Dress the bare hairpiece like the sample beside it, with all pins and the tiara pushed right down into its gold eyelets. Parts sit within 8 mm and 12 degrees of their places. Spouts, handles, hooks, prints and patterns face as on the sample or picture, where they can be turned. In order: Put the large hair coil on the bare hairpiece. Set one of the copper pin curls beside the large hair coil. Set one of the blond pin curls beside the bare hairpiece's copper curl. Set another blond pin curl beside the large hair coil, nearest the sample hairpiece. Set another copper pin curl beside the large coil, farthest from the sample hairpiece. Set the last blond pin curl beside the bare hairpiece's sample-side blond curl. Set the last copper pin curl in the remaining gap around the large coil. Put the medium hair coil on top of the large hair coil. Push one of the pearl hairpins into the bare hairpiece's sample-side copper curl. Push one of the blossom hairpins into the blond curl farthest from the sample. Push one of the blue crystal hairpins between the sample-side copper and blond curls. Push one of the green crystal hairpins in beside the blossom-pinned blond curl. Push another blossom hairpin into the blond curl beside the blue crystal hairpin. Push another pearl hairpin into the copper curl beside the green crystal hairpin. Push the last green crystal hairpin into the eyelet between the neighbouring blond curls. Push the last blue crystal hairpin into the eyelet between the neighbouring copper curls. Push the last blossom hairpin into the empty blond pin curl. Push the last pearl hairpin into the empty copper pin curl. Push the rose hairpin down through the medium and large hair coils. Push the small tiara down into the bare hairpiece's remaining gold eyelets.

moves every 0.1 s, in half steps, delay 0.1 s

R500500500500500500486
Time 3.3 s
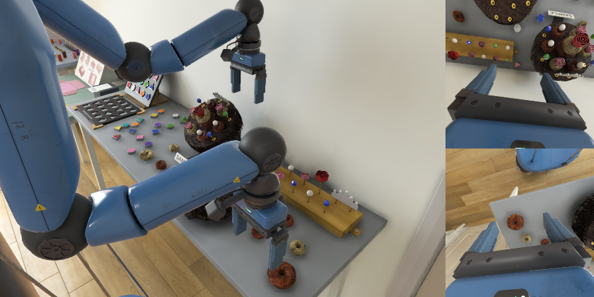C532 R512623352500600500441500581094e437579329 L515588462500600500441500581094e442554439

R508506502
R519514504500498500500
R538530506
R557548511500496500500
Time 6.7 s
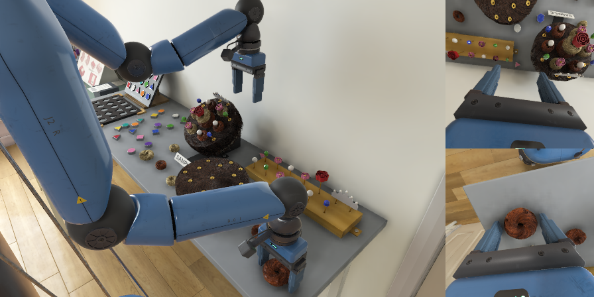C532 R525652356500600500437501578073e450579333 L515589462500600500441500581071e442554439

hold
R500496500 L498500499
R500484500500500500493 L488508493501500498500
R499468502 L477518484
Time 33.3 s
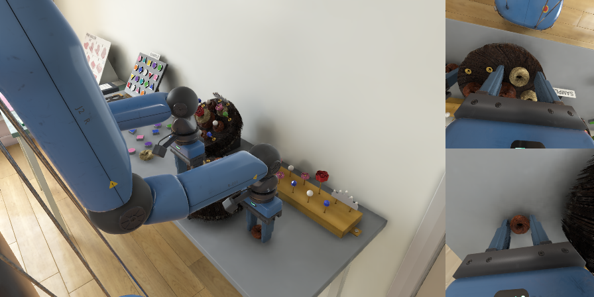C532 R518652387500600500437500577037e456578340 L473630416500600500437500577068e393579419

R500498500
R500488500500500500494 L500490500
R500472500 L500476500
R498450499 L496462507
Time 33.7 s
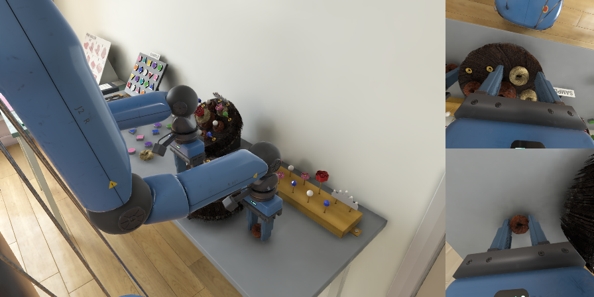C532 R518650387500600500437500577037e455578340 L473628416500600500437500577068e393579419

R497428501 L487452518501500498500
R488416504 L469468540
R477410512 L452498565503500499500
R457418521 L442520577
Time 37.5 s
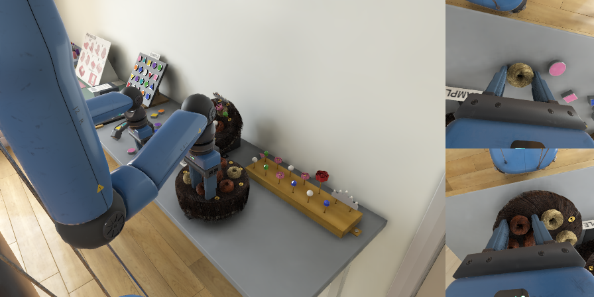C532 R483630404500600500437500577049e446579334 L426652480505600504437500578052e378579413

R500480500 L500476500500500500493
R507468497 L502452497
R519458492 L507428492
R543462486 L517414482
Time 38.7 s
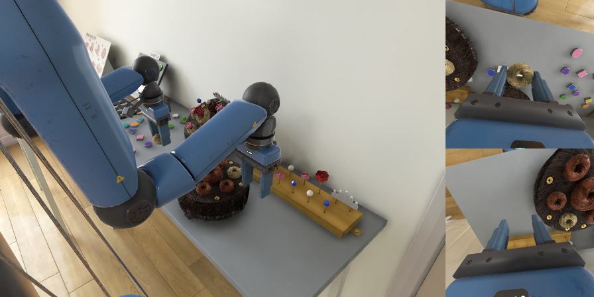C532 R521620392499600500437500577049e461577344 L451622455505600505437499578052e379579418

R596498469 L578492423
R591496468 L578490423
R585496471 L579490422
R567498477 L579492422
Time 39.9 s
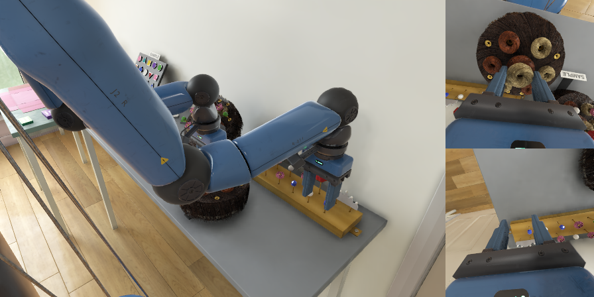C532 R550619381500600500437500577049e479571348 L488623418505600504437500578052e406576418

hold
hold
R502500501500502500480 L500502500500500500511
hold
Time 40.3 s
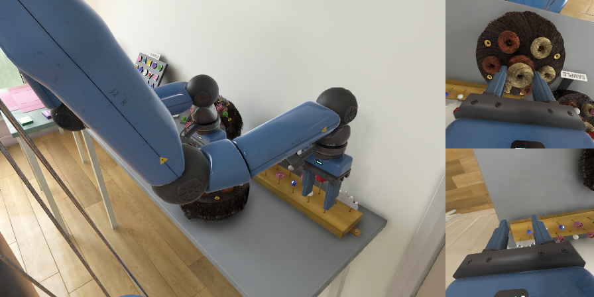C532 R550619381500600500437500578049e479571348 L488623418505600504437500578052e406576418

hold
hold
hold
hold
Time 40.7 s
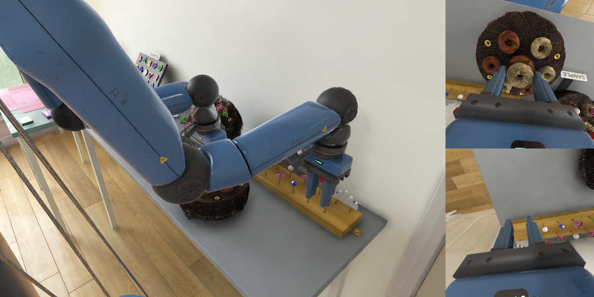C532 R550619382500600500437500578029e479571348 L488623418505600504437500578063e406576418

R495500509501500498500 L500492500
R489502522 L498478499
R481508544502500497500 L492466509
R472512570506500494500 L481460528
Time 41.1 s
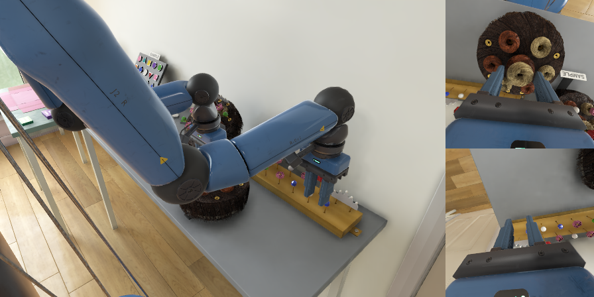C532 R549620385501600500437500578029e477572349 L488620418505600504437500578063e406576418

R465516586507500492500 L465468551
R461516596507498492500 L450488572
R459516599507500492500 L442504586
R461516600508500491500 L437508590
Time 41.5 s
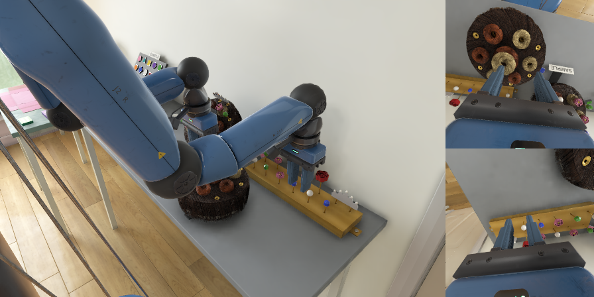C532 R541623404506600505437500578029e474572354 L480615431506600504437500578063e398578421

R462516599508500491500 L438508589
R462516599508500491500 L438508589
R463516597508500491500 L440508588
R462516599509500493500 L439508590
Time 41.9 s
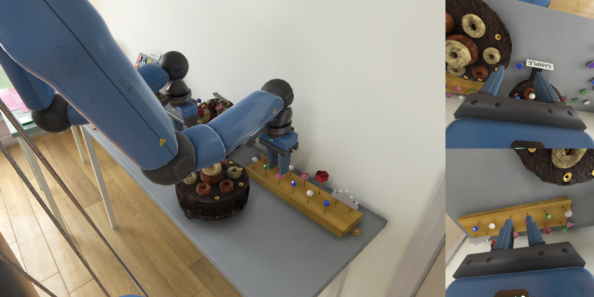C532 R534627423513599509437501578029e472571360 L467617448506600504437501578063e391579422

R461516596509500493500 L440506588
R464514591507500492500 L444506583
R470512573506500494500 L453506567
R479506550505500496500 L467506548
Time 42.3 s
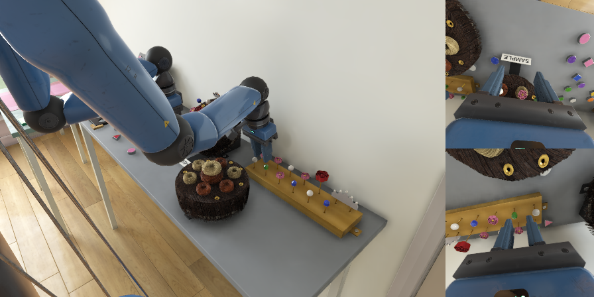C532 R525631447519597515437500578029e471566372 L453619469506600504437501578063e386579422

R489504526 L484502527
R497500510
L500498500
hold
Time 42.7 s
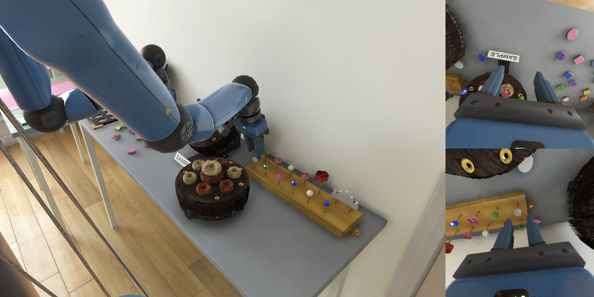C532 R523631452520597516438500578029e470565374 L450619474505600504437500578063e386579423

L500500500
R498504499
R498514499501498498500
R499522497
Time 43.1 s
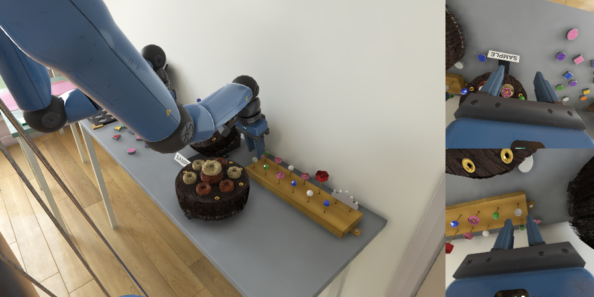C532 R523632452520597516437500578029e470565374 L450619474505600504437500578063e386579423

R499528497
R501528498
R500524500
R500514500
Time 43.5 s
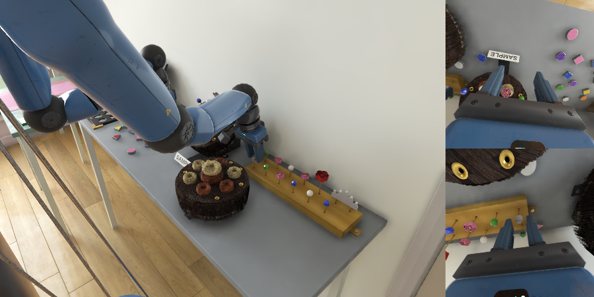C532 R523638451520596517437500578029e471564375 L450619474505600504437500578063e386579423

hold
hold
hold
hold
R500500500500500500480
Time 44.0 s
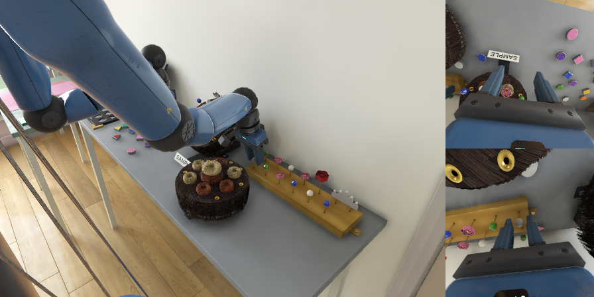C532 R523639451520596517437500578029e471564375 L450619474505600504437500578063e386579423

hold
hold
hold
hold
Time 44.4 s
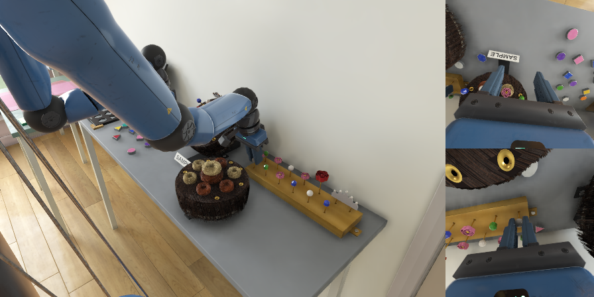C532 R523639452520596517437500578015e471564375 L450619474505600504437500578063e386579423

hold
R500490500
R500474500
R497456498
R493438496
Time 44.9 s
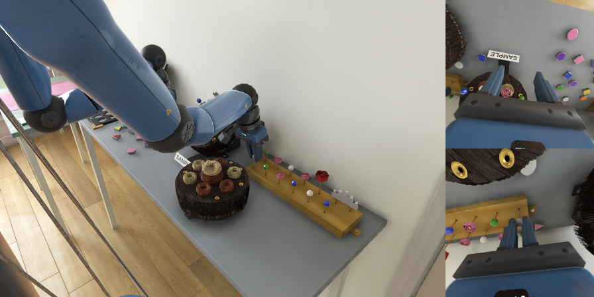C532 R523634451521596517437500577015e470565374 L450619474505600504437500578063e386579423

R478428487
R454426472
R434436458
R421446448
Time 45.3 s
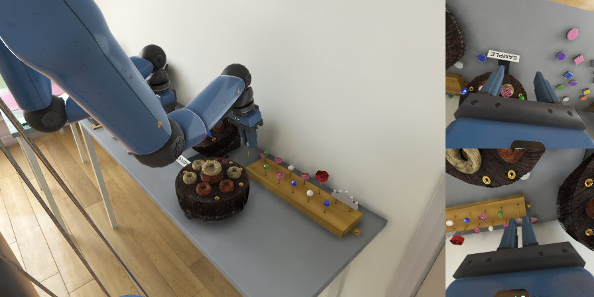C532 R514619446521596517437500577015e464571366 L450619474505600504437500578063e386579423

R420454447
R422460451
R439476461
R462498475
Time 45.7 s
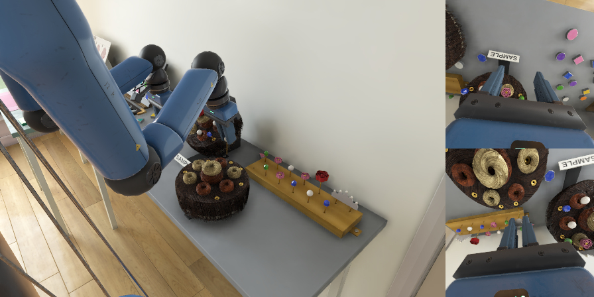C532 R498610436521596517437500577015e455576355 L450619474505600504437500578063e386579423

R479510488
hold
hold
hold
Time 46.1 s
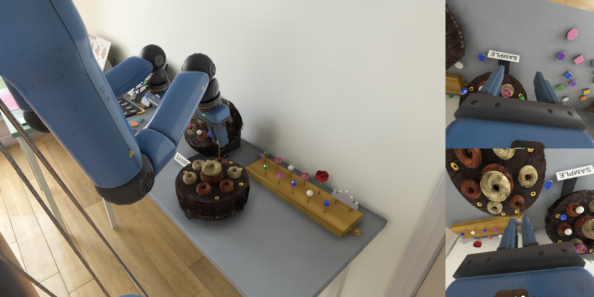C532 R495611434520596517437500577015e454576353 L450619474505600504437500578063e386579423

hold
R499512497
R502524497
R502534497
